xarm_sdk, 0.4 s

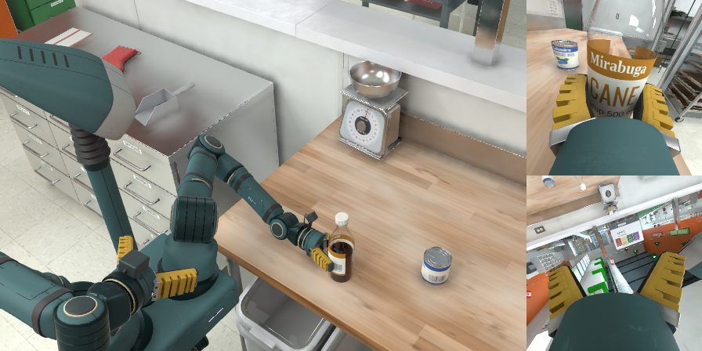R 357 -115 612, -26 92 -30, -96 -22 18, 87. L 332 441 80, 100 0 0, 0 -100 0, 62. Camera 932 -450 1331, -52 54 -66, 76 65 -7
right.set_servo_cartesian([357.5, -114.8, 611.6, 149.1, 69.2, -106.6])
right.set_gripper_position(848)
left.set_servo_cartesian([331.8, 440.9, 79.6, -172.8, -89.9, -7.3])
left.set_gripper_position(601)

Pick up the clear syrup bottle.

right.set_servo_cartesian([357.9, -95.4, 604.9, 152.9, 67.5, -104.0])
left.set_servo_cartesian([336.2, 442.5, 92.5, -27.4, -89.9, -152.4])
left.set_gripper_position(506)
